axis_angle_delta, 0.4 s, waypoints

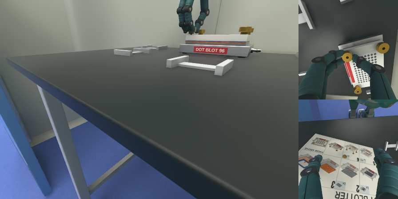R 330 -172 257, 0 0 -100, 0 100 0, 126, tips 0 -75 146, 12 74 147, -12 74 147. L 595 255 75, 0 0 -100, 96 -26 0, 16, tips 0 17 145, 12 -17 147, -12 -15 146. Base. Head 40 25. Camera 155 59 50, 69 58 -42, 64 -77 0

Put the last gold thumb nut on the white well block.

right position: 0.0 0.0 0.0
left position: -0.2 0.0 -0.1; rotation: 0.00 0.00 -1.00 52.1; gripper: 0.1; thumb: 0.0 -1.0 -0.4; index: 0.0 1.0 -0.3; middle: 0.0 0.5 -0.1
base: 0.0 0.0 0.0
